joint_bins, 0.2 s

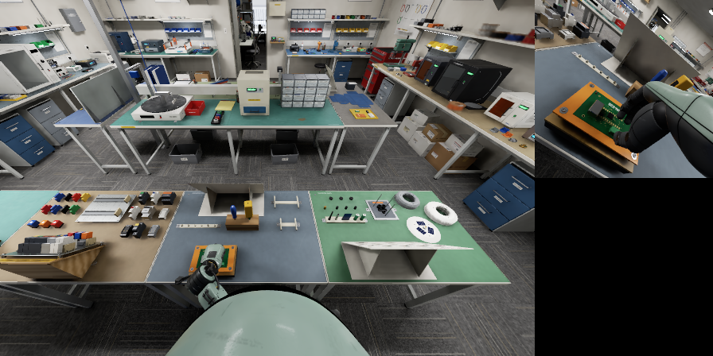R joints -46 -11 110 -29 -69 48, 430 248 104, 8 2 -100, 100 3 8, 25, tips 19 34 148, 31 78 150, 8 78 150, -13 48 80. Torso joints 800. Base. Head 0 45. Camera 111 0 983, 71 0 -71, 0 -100 0

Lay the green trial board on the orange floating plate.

128 129 145 131 111 118 57 128 128 128 128 128 128 128 128 128 128 128 128 128 128 128 128 128 128
